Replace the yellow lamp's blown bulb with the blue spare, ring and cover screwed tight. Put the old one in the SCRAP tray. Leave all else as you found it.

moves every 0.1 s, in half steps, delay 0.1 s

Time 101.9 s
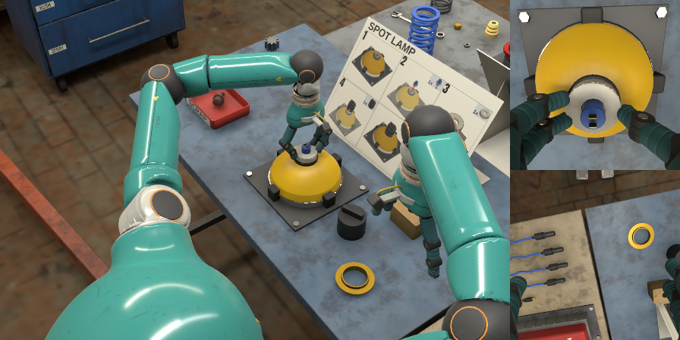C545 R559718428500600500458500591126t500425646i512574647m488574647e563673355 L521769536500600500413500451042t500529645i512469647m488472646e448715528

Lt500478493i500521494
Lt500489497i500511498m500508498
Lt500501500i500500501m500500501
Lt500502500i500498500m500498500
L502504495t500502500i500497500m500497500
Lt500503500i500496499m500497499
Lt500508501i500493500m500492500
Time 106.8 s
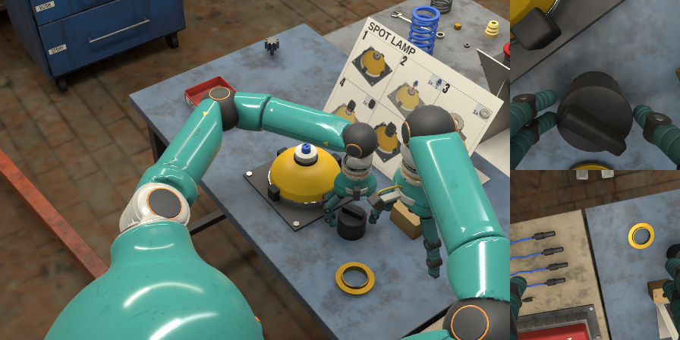C545 R559718428500600500458500591126t500425646i512574647m488574647e563672355 L546788499500600500600500495072t500545645i512456647m488457647e477729524

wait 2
Lt500491500i500508500m500508500
Lt500488500i500512500m500512500
Lt500488500i500512500m500512500
Lt500495500i500503500m500504500
Lt500486497i500508498m500509498
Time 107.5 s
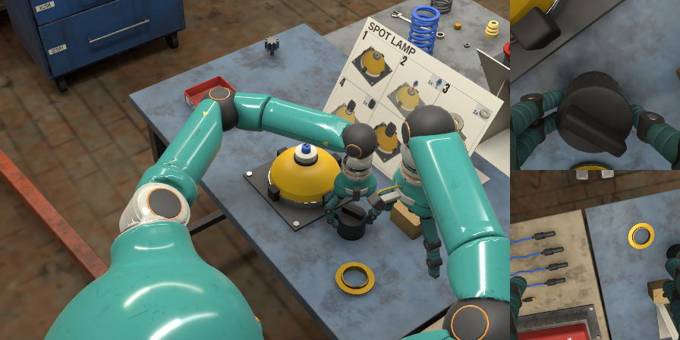C545 R559718428500600500458500591126t500425646i512574647m488574647e563672355 L546788499500600500600500495058t500538646i512464647m488463647e477729524

Lt500477494i500515496m500516496
L500492500500496500500t500476494i500517496m500518496
L500480500500492500500t500474493i500520496m500520496
L500458500500476500500
L500436500500450500500m500520496
L496424506500426500500
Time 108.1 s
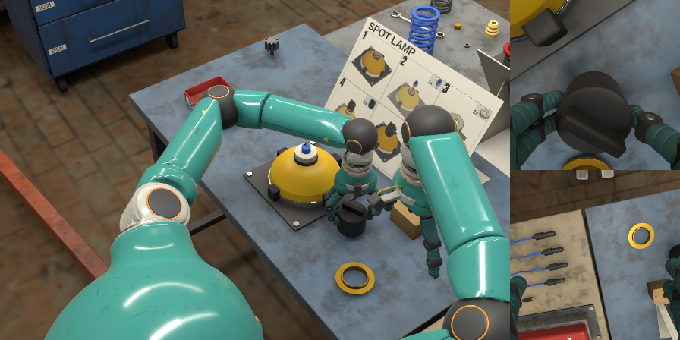C545 R559718428500600500458500591126t500425646i512574647m488574647e563672355 L546783499500600500600500504055t500536645i512464646m488464647e477727524

L488424517498406501500
L481428529498396501500
L472434540499394503500e469458506
L468438549499392503500
L466440549498392501500
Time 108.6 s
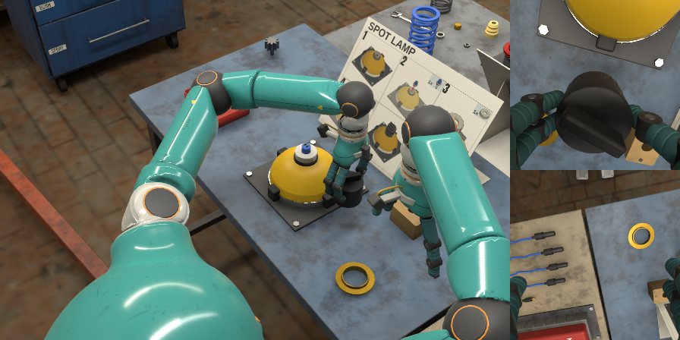C545 R559718428499600500458500591126t500425646i512574647m488574647e563673355 L542763505500600500561500579055t500536645i512464646m488464647e472717525

L465446552498392501500
L461462558498392501500
L458478565500392500500
L455492568501392502500
L455502568499394503500
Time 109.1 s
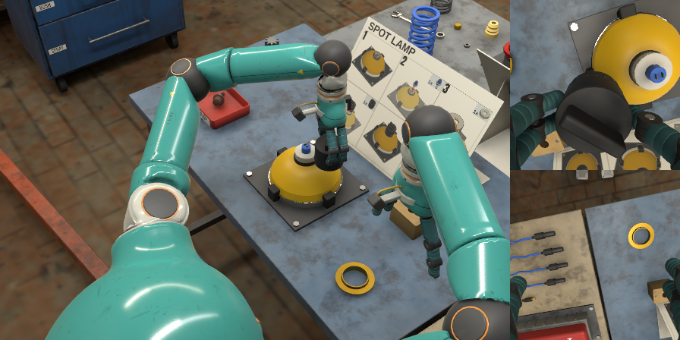C545 R559718428499600500458500591126t500425646i512574647m488574647e563673355 L532751520501600500465500594055t500536645i512464646m488464647e460711527

L459506562498398501500
L468506549500416500500
L478506533500440500500
L488504517500464500500
hold
